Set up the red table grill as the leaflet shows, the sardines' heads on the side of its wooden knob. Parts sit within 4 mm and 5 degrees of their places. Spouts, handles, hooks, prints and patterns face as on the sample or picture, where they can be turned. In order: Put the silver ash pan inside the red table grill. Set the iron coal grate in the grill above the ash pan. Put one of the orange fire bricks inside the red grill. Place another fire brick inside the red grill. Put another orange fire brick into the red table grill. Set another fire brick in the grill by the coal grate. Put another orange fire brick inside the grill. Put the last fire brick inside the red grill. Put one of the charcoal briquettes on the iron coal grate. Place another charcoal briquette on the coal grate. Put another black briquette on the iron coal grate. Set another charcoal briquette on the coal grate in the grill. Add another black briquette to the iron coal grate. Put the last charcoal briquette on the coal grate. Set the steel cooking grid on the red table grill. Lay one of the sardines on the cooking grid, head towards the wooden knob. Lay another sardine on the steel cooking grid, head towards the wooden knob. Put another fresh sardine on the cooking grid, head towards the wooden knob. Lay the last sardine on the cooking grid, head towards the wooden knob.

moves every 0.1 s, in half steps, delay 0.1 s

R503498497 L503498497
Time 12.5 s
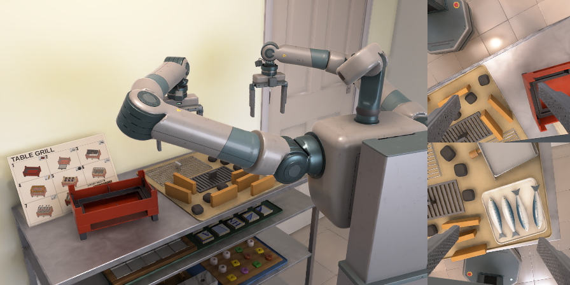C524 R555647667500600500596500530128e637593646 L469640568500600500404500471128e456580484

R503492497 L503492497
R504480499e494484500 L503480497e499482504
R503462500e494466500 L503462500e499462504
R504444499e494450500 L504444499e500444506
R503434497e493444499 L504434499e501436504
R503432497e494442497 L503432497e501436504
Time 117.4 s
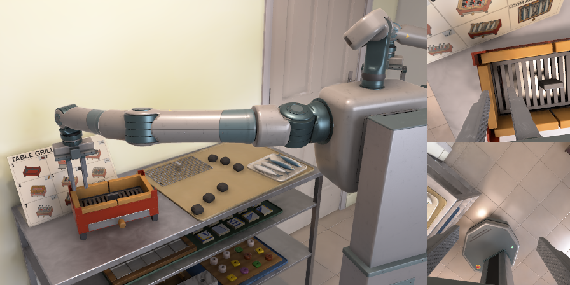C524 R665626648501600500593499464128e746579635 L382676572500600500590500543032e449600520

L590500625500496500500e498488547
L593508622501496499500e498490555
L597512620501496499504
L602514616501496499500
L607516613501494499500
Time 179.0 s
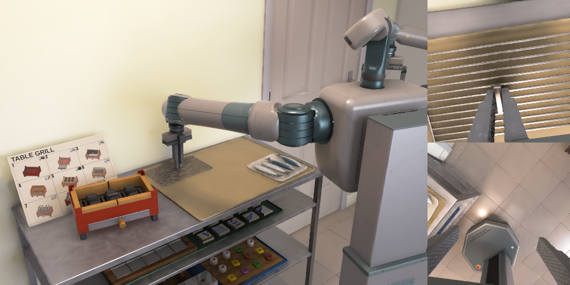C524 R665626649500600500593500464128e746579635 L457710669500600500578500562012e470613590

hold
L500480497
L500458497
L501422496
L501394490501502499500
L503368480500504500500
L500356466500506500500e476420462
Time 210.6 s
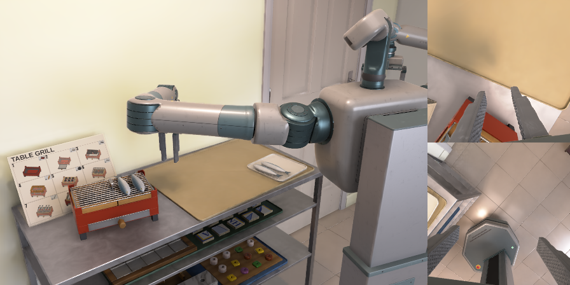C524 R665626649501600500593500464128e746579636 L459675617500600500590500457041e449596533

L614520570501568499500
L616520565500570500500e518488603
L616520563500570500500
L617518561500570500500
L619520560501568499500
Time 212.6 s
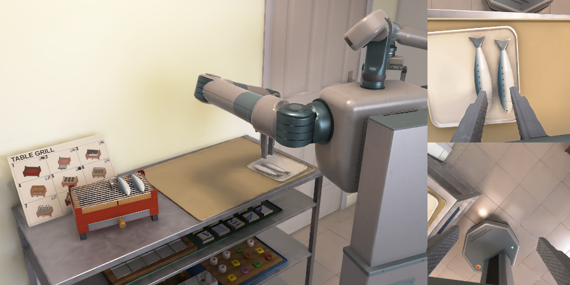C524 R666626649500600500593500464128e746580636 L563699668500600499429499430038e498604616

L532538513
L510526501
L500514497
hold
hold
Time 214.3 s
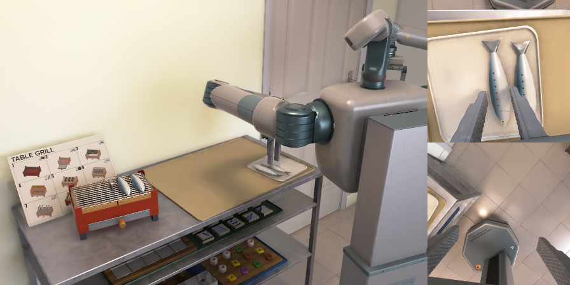C524 R665626649500600500593500464128e746580636 L565707669500600499428500430038e503611619

L497524497
L499510499501500501497
hold
L500500497500500500497
hold
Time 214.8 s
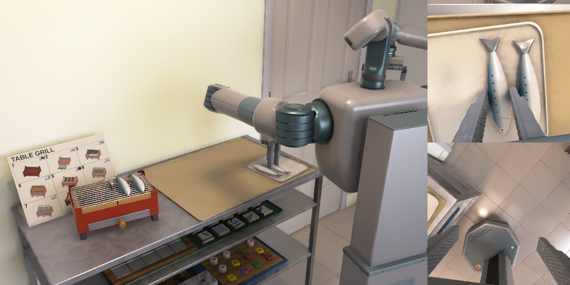C524 R665626649500600500593500464128e746580636 L565711669500600500428500430034e503613619

L499496496
L497480497
L492458494500500500497
L469432489500496500500
L441416477500490500500e445444467
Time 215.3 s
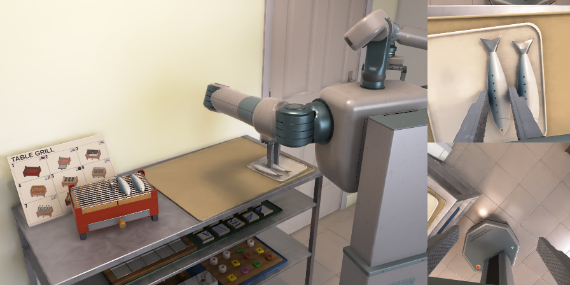C524 R665626649500600500593500464128e746580636 L564708669500600499428499430033e501610618

Re499496501 L404416466501478499500e418440446
L377426456500466500500
L357442450500452500500
L352452447500440500500
L349458444500432500500
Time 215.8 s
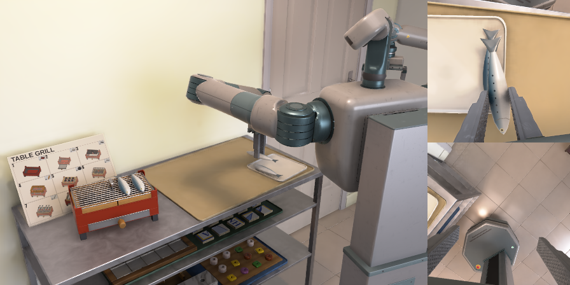C524 R665626649500600500593500464128e746579635 L541692662500600500446500416032e481599602

L350464440500430500500e410478392
L353464435499428501500e417478388
L355466430499428501500e425478385
L356466426499428501500e432486384
L359468420499428499500e438490378
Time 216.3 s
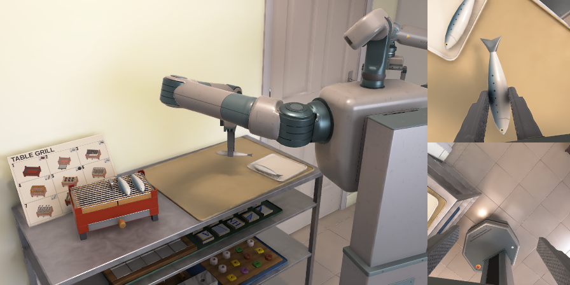C524 R665626649500600500593500464128e746579635 L510685649500600500495500400032e462595577

L362466418499428499500e445494377
L363468413500428500500e454496377
L364466412499428501500
L367466409499428501500
L369466408499428501500
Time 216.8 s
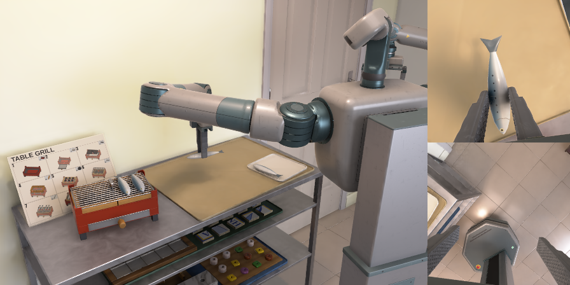C524 R665626649500600500593500464128e746579635 L477677630501600500552500414032e452594549

L370466406499428501500
L372466405499430501500
L373466404499430501500e493510394
L373466401499428501500e499508400
L373466401499428501500
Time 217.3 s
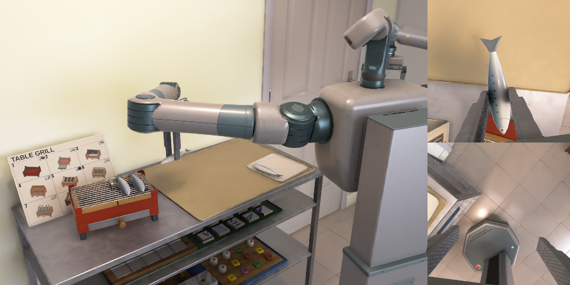C524 R665626649500600500593500464128e746579635 L452671612501600500585499448032e449596524

L376468401500428500500
L376466401499428501500
L376466401499428501500
L376466401499430501500
L374470399500432503500
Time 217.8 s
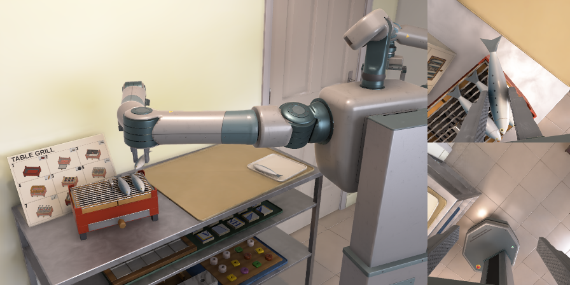C524 R665626649500600500593500464128e746579635 L425664591501600500600499499032e450600508

L376482401500436503500
L383516408499448501500
L398550421499460501500
L428578442497474503500
L458586466
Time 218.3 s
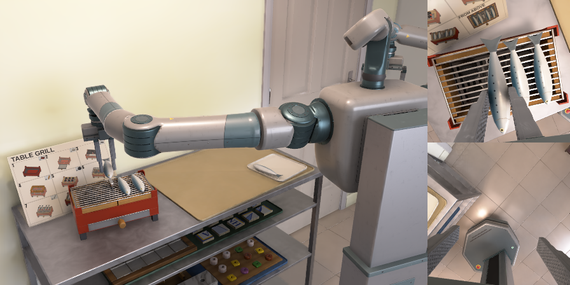C524 R665626648500600500593500464128e746579635 L400667571502600501592498539032e451603503

L483572486
L496550496
L501526499
L503508500501500501500
L503500500
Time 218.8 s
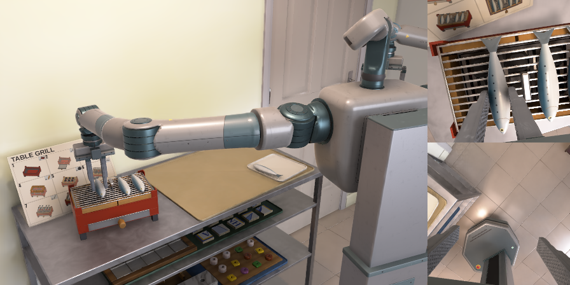C524 R665626649501600500593500464128e746579635 L396680569500600500591500542032e451604504

hold
hold
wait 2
L506496500
hold
L506494500
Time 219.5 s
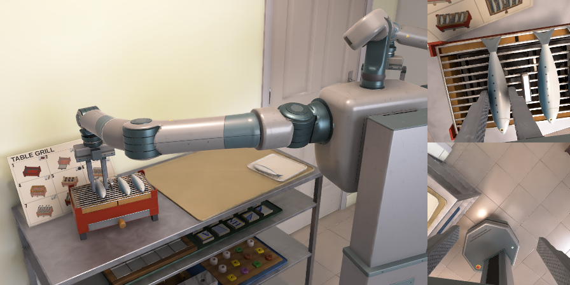C524 R665626649501600500593499464128e746579636 L396680569500600500591500542032e451604504

hold
L504496499
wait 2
L504502499500498500500
L504508499500496500500
L504512499
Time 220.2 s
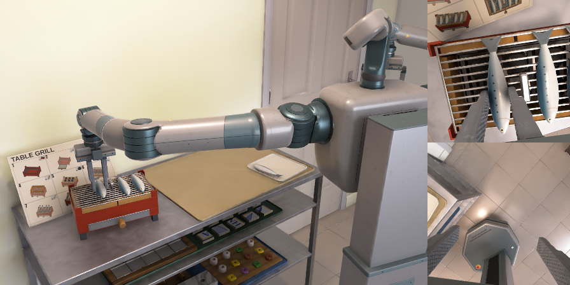C524 R665626649501600500593500464128e746579636 L397681569500600500590500543032e451604503

L503512500501498501500
L501508499
hold
hold
hold
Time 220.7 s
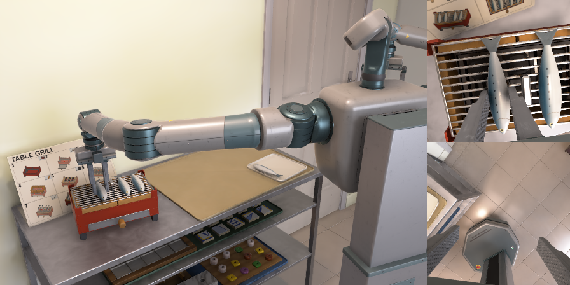C524 R665626649501600500593500464128e746579636 L397683569500600501590500544032e451605503

hold
L504498499500500500509
hold
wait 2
L501492499
L501474499
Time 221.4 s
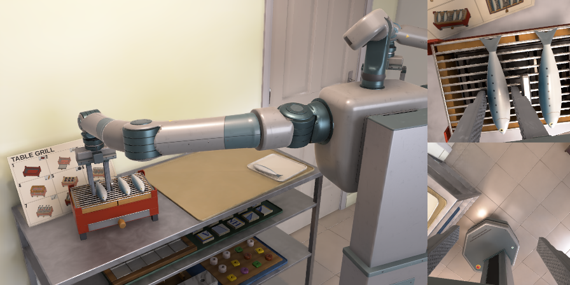C524 R665626649501600500593499464128e746579636 L397683569500600501590500544041e451605503

L501450499
L504416501
L514392506500502500500
L549400527500508500500
L588428548500518500500
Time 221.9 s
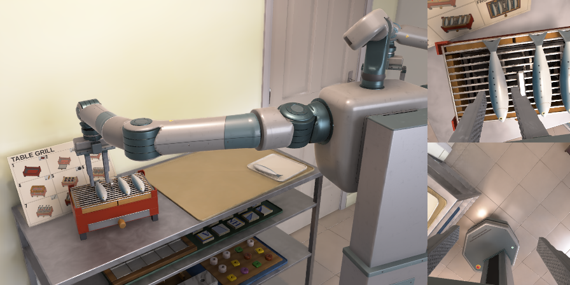C524 R665626648501600500593499464128e746579636 L398669569500600501590500544041e451603502

L617468567499532501500
L629496572497546500500
L629516572499558499500e497490523
Re497496500 L626522572500566497500e494486528
L623526570500570497500
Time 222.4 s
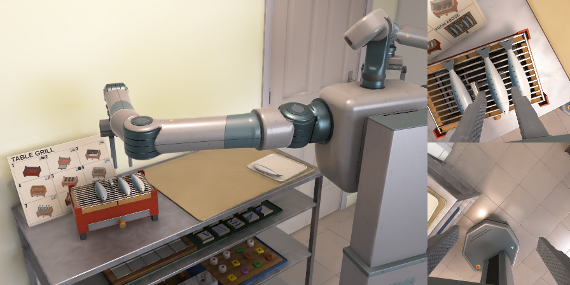C524 R665626649501600500593499464128e746578636 L421664584499600500599501516041e451602504

L623526570500572497500
L623524570500574497500
L621526568501572499500
L620524567501570499500
L620524567501570499500e494482576
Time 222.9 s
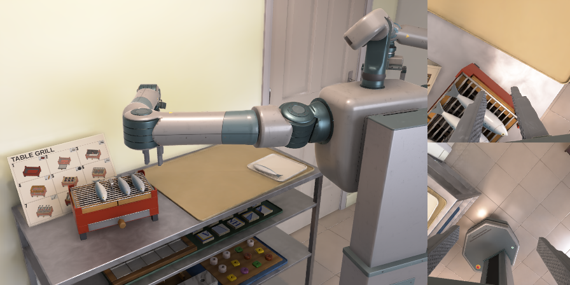C524 R665626649501600500593499464128e746579635 L449671600499600500591501459041e449599515

Re499506504 L619524568500570497500e496478586
L617526567500570497500e500478596
L617526567501570499500
L619524568501568499500
L619524565501568499500
